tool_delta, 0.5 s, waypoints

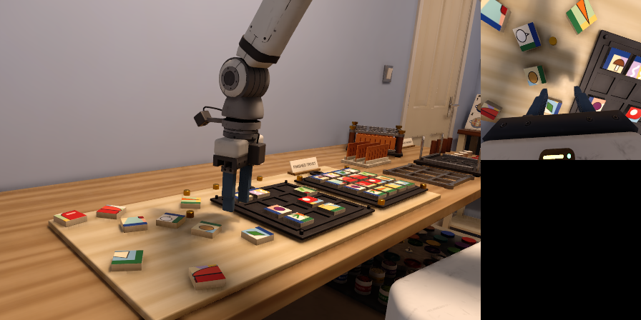R 6 227 682, -1 100 1, 45 -1 90, 52. Base. Camera 292, 1 21 98, 100 -6 0

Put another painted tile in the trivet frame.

R529445521501500488500
